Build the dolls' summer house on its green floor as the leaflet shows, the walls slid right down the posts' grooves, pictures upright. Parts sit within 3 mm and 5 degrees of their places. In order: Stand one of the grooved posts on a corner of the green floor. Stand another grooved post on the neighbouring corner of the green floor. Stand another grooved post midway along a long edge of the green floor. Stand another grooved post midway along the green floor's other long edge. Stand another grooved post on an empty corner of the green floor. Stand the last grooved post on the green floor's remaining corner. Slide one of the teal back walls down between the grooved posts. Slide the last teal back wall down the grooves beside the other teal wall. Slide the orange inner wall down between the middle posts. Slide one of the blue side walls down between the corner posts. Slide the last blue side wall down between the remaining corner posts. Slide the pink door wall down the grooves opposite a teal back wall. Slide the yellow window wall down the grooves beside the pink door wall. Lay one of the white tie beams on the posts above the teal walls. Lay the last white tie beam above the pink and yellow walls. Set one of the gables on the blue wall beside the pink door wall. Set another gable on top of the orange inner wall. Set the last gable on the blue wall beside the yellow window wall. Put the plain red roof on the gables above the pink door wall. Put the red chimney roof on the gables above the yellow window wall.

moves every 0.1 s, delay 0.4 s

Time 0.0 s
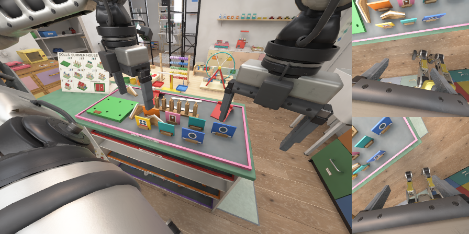C540 R539546292500600500575500434110e590502243 L472543319500600500575500434110e403506308 E541540

hold
R500503500 L500503500
R500510500e500509500 L500510500e500509500
R500516500e500517500 L500516500e500516499
R500517500e500519500 L500517500e500518499
R500513500e500514500 L500513500e500514500
Le500507500
L500501500
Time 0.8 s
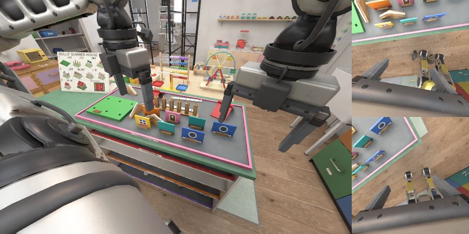C540 R539547292500600500575500434110e590502243 L472544319500600500575500434110e403507308 E541540

R500500500
hold
hold
L500491500
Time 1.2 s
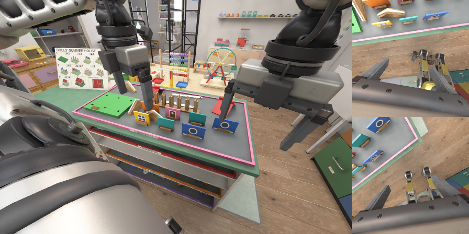C540 R539546292500600500575500434110e590502243 L472543319500600500575500434110e403506308 E541540

L500481500
L500480500
L500483500
L500490500
hold
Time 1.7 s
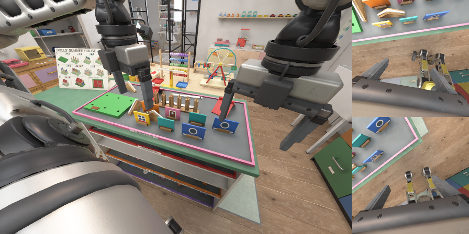C540 R539546292500600500575500434110e590502243 L472540319500600500576500434110e404503307 E541540

hold
hold
B500500503
B500500509
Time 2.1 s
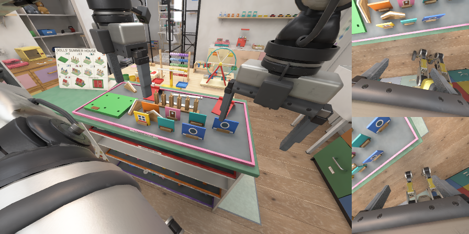C540 R539546292500600500575500434110e590502243 L472534319500600500575500434110e404500306 E541540

B500500516
B500500523
B500500529
L499500500 B500500535
B500500541
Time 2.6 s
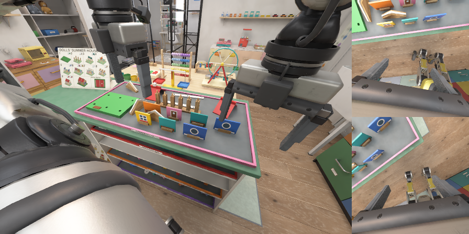C540 R539546292500600500575500434110e590502243 L472534319500600500576500434110e404500306 E541540

R499500500 B500500546
B500500551
B500500556
B500500561
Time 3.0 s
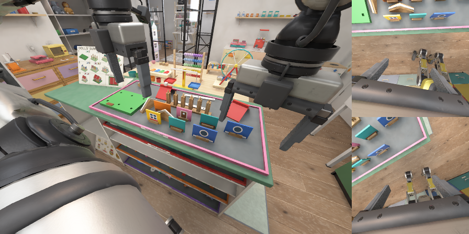C540 R539546292500600500575500434110e590502243 L472534319500600500576500434110e404500306 E541540

B500500566
B500500570
B500500572
B500500575
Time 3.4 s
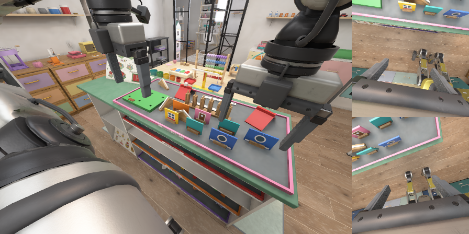C540 R539546292500600500575500434110e590502243 L472534319500600500576500434110e404500306 E541540

B500500578
L499500500 B500500580
B500500581
B500500582
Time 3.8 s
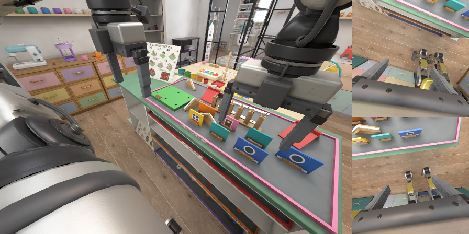C540 R539546292500600500575500434110e591502240 L472534319500600500576500434110e407500308 E541540

R500500501 B500500582
B500500582
B500500582
B500500580
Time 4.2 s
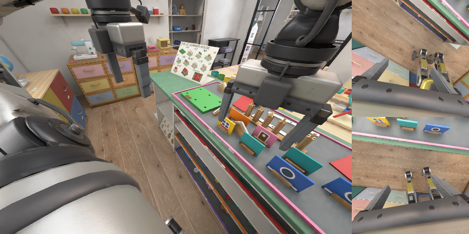C540 R539546292500600500575500434110e591502240 L472534319500600500576500434110e407501308 E541540

B500500578
R500500499 B500500576
B500500574
B500500571
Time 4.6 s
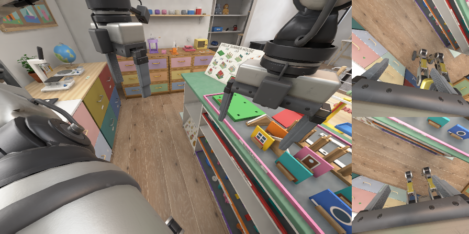C540 R539546293500600500575500434110e590502243 L472534319500600500576500434110e404501306 E541540

B500500567
B500500562
B500500558
B500500553
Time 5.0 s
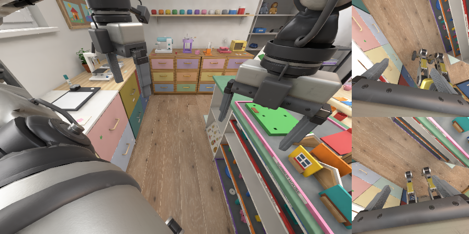C540 R539546292500600500575500434110e591502240 L472534319500600500576500434110e406501308 E541540

B500500548
L501500500 B500500543
B500500537
B500500531
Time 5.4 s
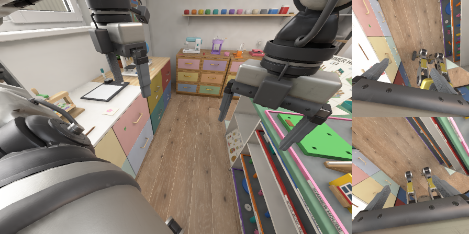C540 R539546292500600500575500434110e591502241 L472534319500600500576500434110e406501307 E541540

B500500524
B500500518
R501500499 L501500500 B500500512
hold
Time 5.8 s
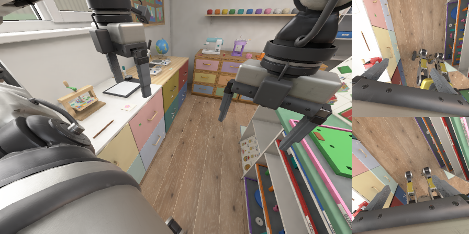C540 R539546292500600500575500434110e590502243 L472534319500600500575500434110e404500306 E541540

R501500500 B504500501
B512500500
B522500500
B532500500
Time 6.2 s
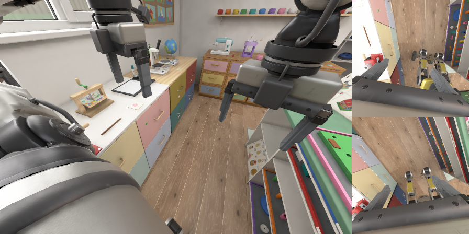C540 R539546292500600500575500434110e590502243 L472534319500600500575500434110e404500306 E541540

B541500501
B548500501
B554500501
B559500500
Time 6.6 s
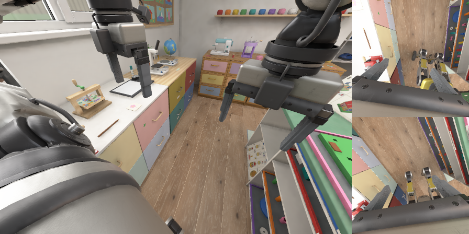C540 R539546292500600500575500434110e591502243 L472534319500600500575500434110e404500306 E541540

B563500501
B566500501
B567500501
B565500500
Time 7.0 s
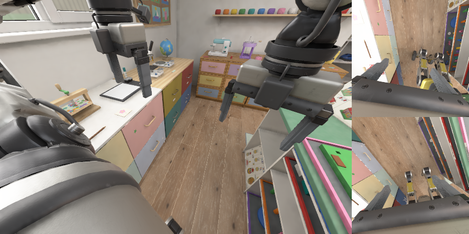C540 R539546292500600500575500434110e588502240 L472534319500600500575500434110e402500303 E541540

B563500501
B560500501
B555500501
B548500500
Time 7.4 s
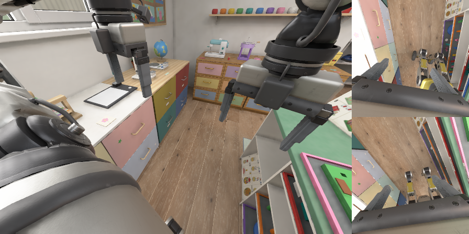C540 R539546292500600500575500434110e588502240 L472534319500600500576500434110e402500303 E541540

B540500500
B532500500
B523500501
B514500500
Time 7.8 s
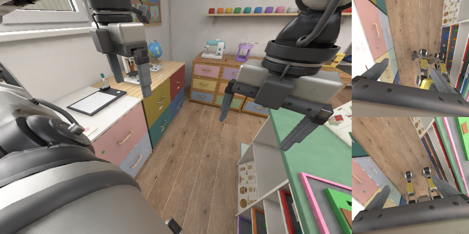C540 R539546292500600500575500434110e590502243 L472534319500600500576500434110e404500305 E541540

hold
hold
B501500501
B503500501
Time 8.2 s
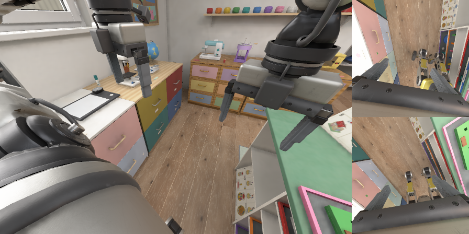C540 R539546292500600500575500434110e590502243 L472534319500600500576500434110e404500305 E541540

B504500500
B504500499
B505500500
B506500500
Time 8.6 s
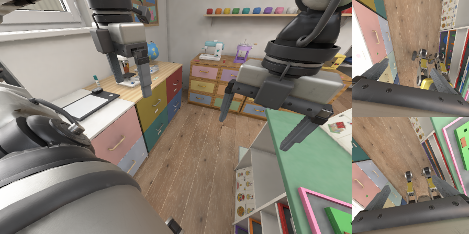C540 R539546292500600500575500434110e590502243 L472534319500600500575500434110e404500306 E541540

B507500500
B508500500
B508500500
B508500500
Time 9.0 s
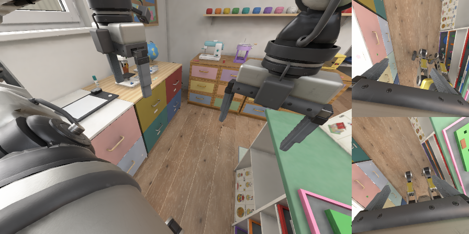C540 R539546292500600500575500434110e590502243 L472534319500600500575500434110e404500305 E541540

B509500500
B509500501
B510500501
B510500500
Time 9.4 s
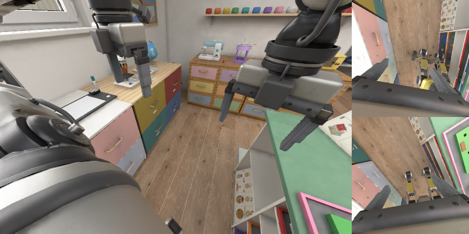C540 R539546292500600500575500434110e590502242 L472534319500600500576500434110e404500305 E541540

B510500500
B510500500
B511500500
B511500500
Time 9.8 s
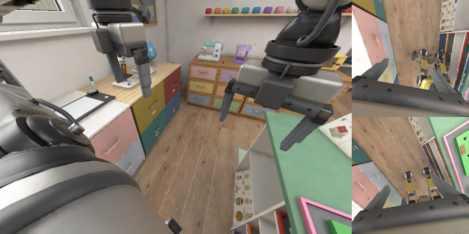C540 R539546292500600500575500434110e590502243 L472534319500600500575500434110e404500306 E541540

B510500500
B510500500
B510500500
B510500500
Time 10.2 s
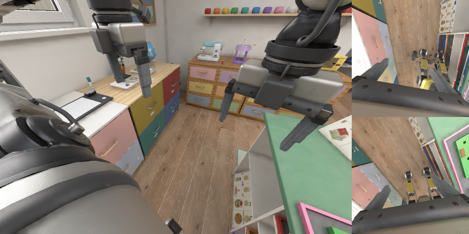C540 R539546292500600500575500434110e590502242 L472534319500600500575500434110e404500305 E541540

B509500500
B509500500
B508500500
B508500500
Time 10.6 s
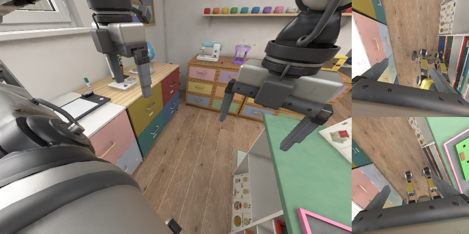C540 R539546292500600500575500434110e590502243 L472534319500600500576500434110e404500306 E541540

B507500500
B507500500
B506500500
B505500500
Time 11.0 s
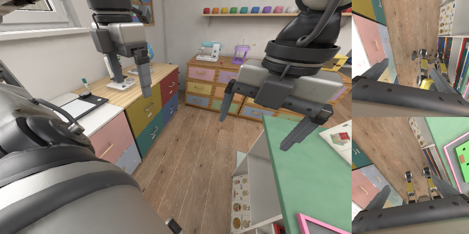C540 R539546292500600500575500434110e590502242 L472534319500600500576500434110e404500305 E541540

B504500500
B503500500
hold
B501500500
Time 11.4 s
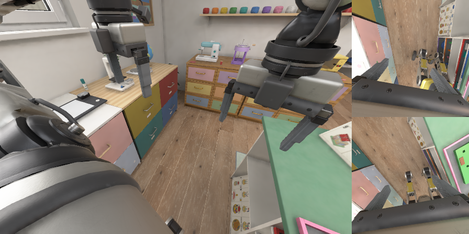C540 R539546292500600500575500434110e590502243 L472534319500600500576500434110e404500305 E541540

hold
hold
hold
hold
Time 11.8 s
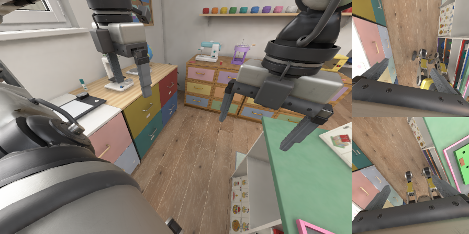C540 R539546292500600500575500434110e590502243 L472534319500600500576500434110e404500306 E541540

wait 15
B500500497
B500500489
B500500478
L501500500 B500500467
B500500456
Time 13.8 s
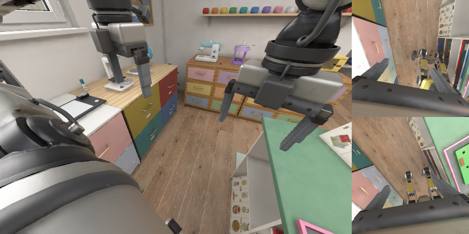C540 R539546292500600500575500434110e590502243 L472534319500600500576500434110e404500306 E541540

R501500500 B500500447
L501500500 B500500439
R501500499 B500500433
B500500428
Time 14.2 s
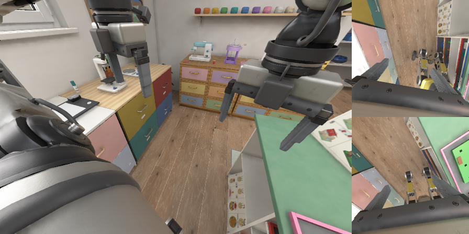C540 R539546292500600500575500434110e591502241 L472534319500600500575500434110e406500307 E541540

B500500425
B500500424
B500500425
B500500428
